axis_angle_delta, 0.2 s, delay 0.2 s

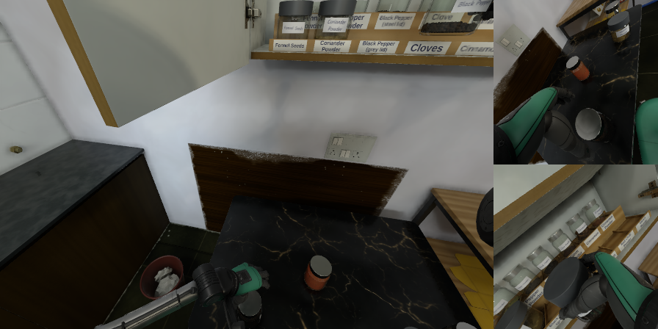R 590 -434 1522, 86 43 -27, 45 -89 0, 85, tips 14 -6 124, 21 93 126, 4 95 125, -13 95 121, -28 90 109. L 315 -10 820, 0 0 -100, -54 84 1, 96, tips 15 15 122, 21 -108 123, 3 -108 125, -12 -109 121, -28 -106 101. Base. Head 0 36. Camera 94 -1 1469, 81 0 -59, 0 -100 0

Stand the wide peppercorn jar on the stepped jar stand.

right position: 0.7 0.6 0.1; rotation: 0.02 -0.73 0.69 0.4; gripper: 7.0; thumb: 0.1 4.6 -0.1; index: -0.1 -2.7 -0.2; middle: 0.1 -1.5 -0.1; ring: 0.1 -0.9 0.1; little: 0.0 0.0 0.0
left position: 0.0 0.0 -0.8; thumb: 0.0 -0.4 0.1; index: 0.0 0.2 0.1; middle: 0.1 0.3 0.0; ring: 0.0 0.3 0.1; little: 0.0 0.3 0.2
base: 0.0 0.0 0.0
